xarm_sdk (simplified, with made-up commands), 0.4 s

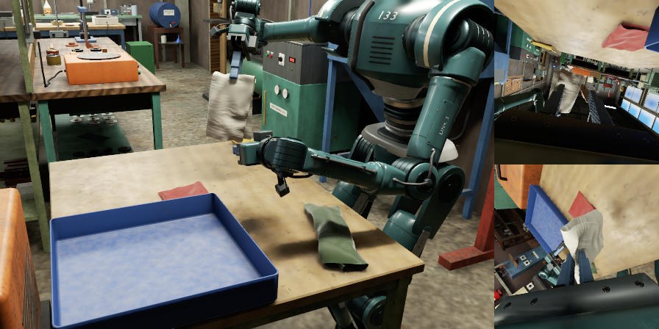R 430 -145 296, 36 46 -81, -46 -67 -58, 9. L 471 39 159, 0 -97 -26, 100 0 0, 45. Base. Camera 873 958 518, -37 -85 -37, -92 40 2
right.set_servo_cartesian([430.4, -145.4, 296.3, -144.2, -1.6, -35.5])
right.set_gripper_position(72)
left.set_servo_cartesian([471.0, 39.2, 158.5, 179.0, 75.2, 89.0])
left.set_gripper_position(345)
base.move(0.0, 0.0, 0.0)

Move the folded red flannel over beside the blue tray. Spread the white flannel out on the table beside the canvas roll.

right.set_servo_cartesian([433.7, -105.7, 338.6, -136.6, -8.4, -27.3])
right.set_gripper_position(56)
left.set_servo_cartesian([448.6, 47.4, 178.7, 181.4, 86.4, 91.1])
base.move(0.2, 0.0, 0.0)
